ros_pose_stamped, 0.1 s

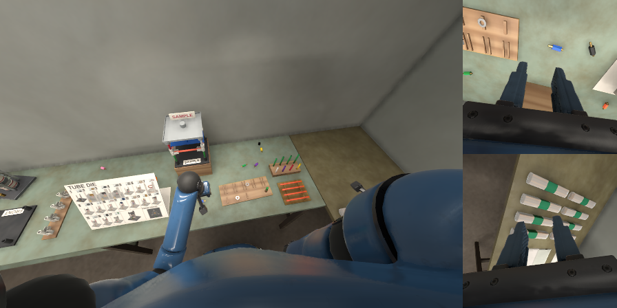R 175 -558 310, 13 -45 -88, 52 -73 45, 36. L 393 65 208, 17 -8 -98, -2 100 -9, 36. Base. Camera 103 -13 901, 58 -11 -81, -19 -98 0
right_pose: {position: {x: 0.1753, y: -0.5583, z: 0.3099}, orientation: {x: 0.929, y: 0.278, z: -0.004, w: 0.244}}
right_gripper: {position: 0.0364}
left_pose: {position: {x: 0.3929, y: 0.0652, z: 0.2078}, orientation: {x: -0.015, y: 0.995, z: -0.042, w: 0.085}}
left_gripper: {position: 0.0363}
base: {forward: 0.0000, left: 0.0000, turn_left: 0.000}

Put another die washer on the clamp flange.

right_pose: {position: {x: 0.1750, y: -0.5588, z: 0.3096}, orientation: {x: 0.929, y: 0.278, z: -0.004, w: 0.243}}
left_pose: {position: {x: 0.3931, y: 0.0600, z: 0.2035}, orientation: {x: -0.011, y: 0.995, z: -0.042, w: 0.084}}
base: {forward: -0.0001, left: -0.0001, turn_left: 0.000}
